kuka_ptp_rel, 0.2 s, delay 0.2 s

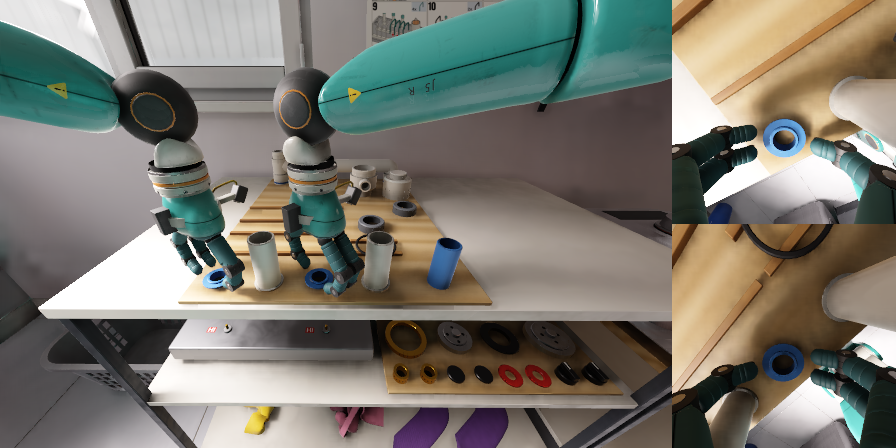R joints 87 22 -81 77 -100 78 28, 463 26 21, -1 -1 -100, -70 -71 1, 52, tips 0 -35 132, 12 34 133, -12 34 134. L joints 79 55 -83 98 -100 72 -63, 463 188 20, 1 0 -100, -57 -82 -1, 52, tips 0 35 133, 12 -34 133, -12 -34 133. Torso joints 472. Base. Head 0 30. Camera 198 0 268, 87 0 -50, 0 -100 0

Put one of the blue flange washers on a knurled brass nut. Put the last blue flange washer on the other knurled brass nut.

R: GRIP(44.0)
R: SET_thumb({thumb_x 0.0, thumb_y 4.0, thumb_z -3.2})
R: SET_index({index_x 0.0, index_y -5.2, index_z -3.3})
R: SET_middle({middle_x 0.0, middle_y -4.3, middle_z -2.6})
L: GRIP(44.2)
L: SET_thumb({thumb_x 0.0, thumb_y -4.3, thumb_z -3.1})
L: SET_index({index_x 0.0, index_y 4.2, index_z -1.8})
L: SET_middle({middle_x 0.0, middle_y 5.1, middle_z -2.0})
